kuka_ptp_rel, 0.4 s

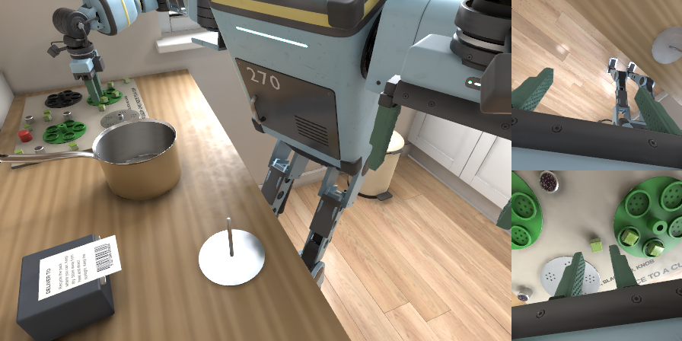R joints 120 108 -104 113 -95 85 -135, 283 -581 63, 0 -1 -100, -65 -76 0, 34. L joints 23 122 19 121 127 -88 36, 343 369 303, 0 0 -100, 0 -100 0, 110. Torso joints 443. Base. Camera 626 392 506, -57 -52 -64, -67 74 -1

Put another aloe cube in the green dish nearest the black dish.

R: PTP_REL {A1 -1.02, A2 -0.37, A3 -1.49, A4 -0.35, A5 -0.61, A6 -2.40, A7 0.04}
R: GRIP(31.0)
